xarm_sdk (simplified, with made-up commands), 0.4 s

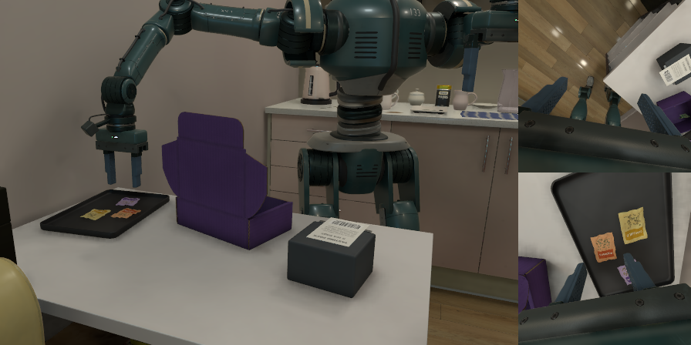R 191 -659 89, 2 -1 -100, -46 -89 0, 58. L 498 46 331, 0 0 -100, 0 -100 0, 110. Base. Camera 1220 -486 377, -96 14 -26, 14 99 1
right.set_servo_cartesian([191.2, -658.9, 88.8, 179.9, -1.2, -27.6])
right.set_gripper_position(450)
left.set_servo_cartesian([498.0, 45.6, 330.9, 180.0, 0.0, 0.0])
left.set_gripper_position(850)
base.move(0.0, 0.0, 0.0)

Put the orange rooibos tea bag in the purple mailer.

right.set_servo_cartesian([191.2, -658.6, 71.9, 179.9, -1.3, -27.8])
right.set_gripper_position(427)
